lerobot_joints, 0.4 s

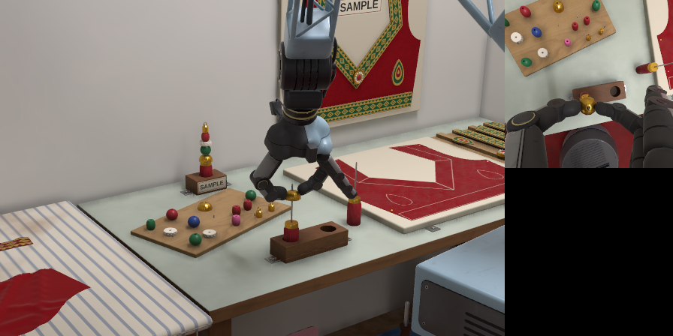R joints -12 43 -25 111 34 14 72, 742 -139 125, 26 -18 -95, -34 -94 9, 22, tips 0 -25 158, 30 106 171, 0 20 160, -30 106 171. Torso joints 577. Camera -307 873 696, 71 -62 -34, -66 -76 0
{"j1.pos": -11.6, "j2.pos": 43.2, "j3.pos": -25.4, "j4.pos": 110.9, "j5.pos": 34.0, "j6.pos": 14.5, "j7.pos": 72.1, "grip.pos": 15, "thumb_x.pos": 0.0, "thumb_y.pos": -25.3, "thumb_z.pos": 158.3, "index_x.pos": 30.3, "index_y.pos": 106.3, "index_z.pos": 171.4, "middle_x.pos": 0.0, "middle_y.pos": 20.3, "middle_z.pos": 160.4, "ring_x.pos": -30.3, "ring_y.pos": 106.3, "ring_z.pos": 171.4, "t1.pos": 576.9}

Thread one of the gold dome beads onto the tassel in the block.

{"j1.pos": -8.6, "j2.pos": 46.3, "j3.pos": -21.4, "j4.pos": 110.7, "j5.pos": 35.5, "j6.pos": 10.4, "j7.pos": 70.5, "grip.pos": 5, "thumb_x.pos": 0.0, "thumb_y.pos": -24.3, "thumb_z.pos": 157.3, "index_x.pos": 30.3, "index_y.pos": 107.3, "index_z.pos": 170.4, "middle_x.pos": 0.0, "middle_y.pos": 18.3, "middle_z.pos": 159.4, "ring_x.pos": -30.3, "ring_y.pos": 107.3, "ring_z.pos": 170.4, "t1.pos": 576.9}
